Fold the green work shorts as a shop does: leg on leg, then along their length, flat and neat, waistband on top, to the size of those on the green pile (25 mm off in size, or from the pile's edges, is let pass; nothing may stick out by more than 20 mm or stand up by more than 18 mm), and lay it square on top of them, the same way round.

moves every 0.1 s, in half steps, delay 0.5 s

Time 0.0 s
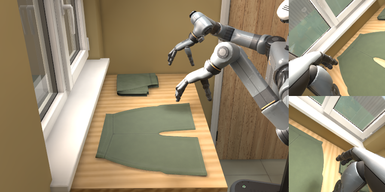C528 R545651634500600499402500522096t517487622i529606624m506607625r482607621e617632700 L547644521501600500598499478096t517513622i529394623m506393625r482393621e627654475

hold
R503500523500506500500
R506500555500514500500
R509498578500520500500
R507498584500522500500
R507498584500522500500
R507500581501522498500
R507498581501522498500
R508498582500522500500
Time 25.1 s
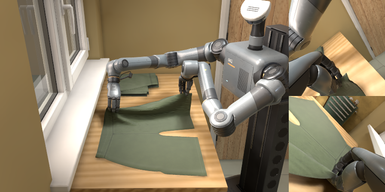C528 R459703604491600499507500400001t518540622i524557624m506558624r487552621e535661672 L553690624499600505506505400000t516458622i524443625m506444624r487449621e577672517

hold
hold
hold
hold
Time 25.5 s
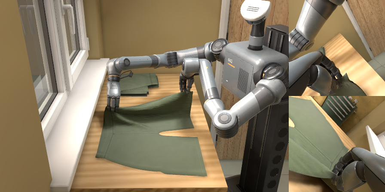C528 R459700600488599499506500400001t518540622i524557624m506558624r487552621e534660672 L553685618500600505506505400000t516458622i524443625m506444624r487449621e579670512

hold
hold
hold
R501492491 L500484484
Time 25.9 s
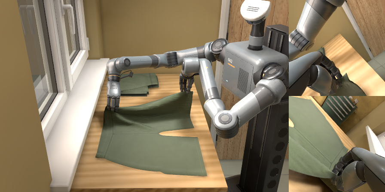C528 R459700600488599499506500400001t518540622i524557624m506558624r487552621e534660672 L553685618500600505505505400000t516458622i524443625m506444624r487449621e579670512

R502482482502500501500 L501466468503500499500
R501478475502502504500 L502460459504500500500
R502480473 L503460457504500500500
R501480475501500503500 L502462454504502500500
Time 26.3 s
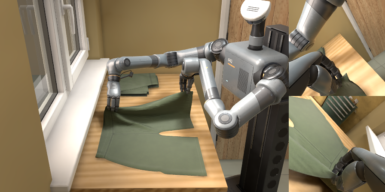C528 R459700600488599499506500400001t518540622i524557624m506558624r487552621e534660672 L553685618500600505505505400000t516458622i524443625m506444624r487449621e579670512

R500480474502500504500 L501462452504502500500
R500482469502502504500 L502464450505500499500
R502482466502502504500 L502466447507502500500
R502486466501502505500m500488495 L502472443507502500500
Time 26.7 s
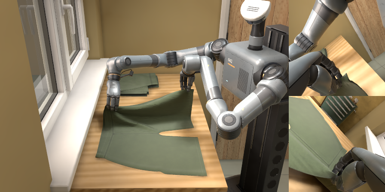C528 R459696595486599500505501400001t518540622i524557624m506558624r487552621e533659670 L553677610499600508505508400000t516458622i524443625m506444624r487449621e581668507

R502486466503502507500 L501474440507502500500
R502486466503502507500 L500476439509504501500
R501488463503502507500t504532483i498479491 L501476437510504499500
R501490461503502507500 L500480434510504499500
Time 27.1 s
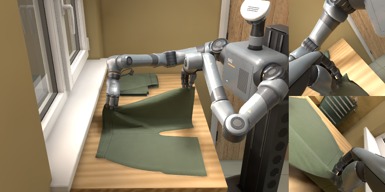C528 R459692589484599502504503400001t518540622i524557624m506558624r487552621e531657666 L553669599499599513504513401000t516458622i524443625m506444624r487449621e587668499

R502492459502502508500 L501486433512504500500
R501496461502504508500r500499500e494492480 L501496433512502500500
R502502462503504507500 L501504433510502499500
R502508462503502507500 L500514434510502499500
